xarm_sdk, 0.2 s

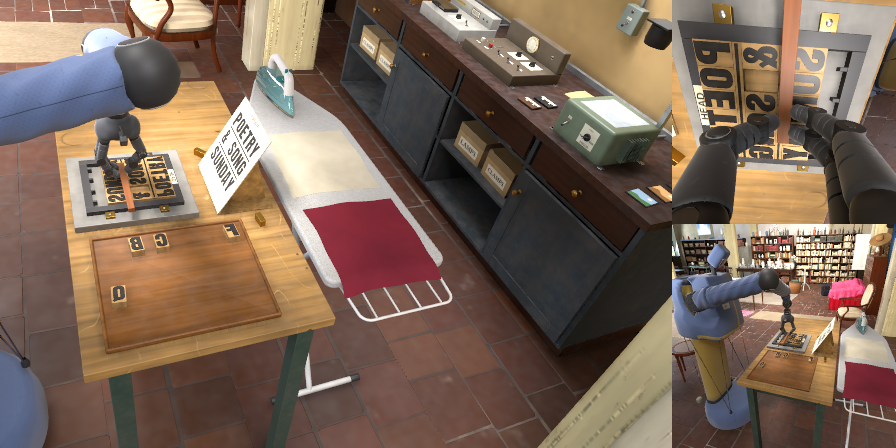R 591 147 946, 2 3 -100, -100 -3 -2, 11, tips 0 -17 176, 15 17 178, -15 17 178. Base. Camera 507 -1172 1917, 40 65 -64, 91 -38 18
arm.set_servo_cartesian([591.2, 147.0, 945.6, -179.1, 1.5, -88.4])
arm.set_gripper_position(62)
arm.move_thumb(0.0, -16.9, 175.8)
arm.move_index(15.2, 16.7, 178.0)
arm.move_middle(-15.2, 16.7, 177.6)
base.move(0.0, 0.0, 0.0)

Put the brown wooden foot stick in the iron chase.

arm.set_servo_cartesian([558.1, 183.0, 945.1, -179.3, 1.8, -88.4])
arm.set_gripper_position(0)
arm.move_thumb(0.0, 1.1, 167.8)
arm.move_index(15.2, 1.5, 172.1)
arm.move_middle(-15.2, 2.3, 171.8)
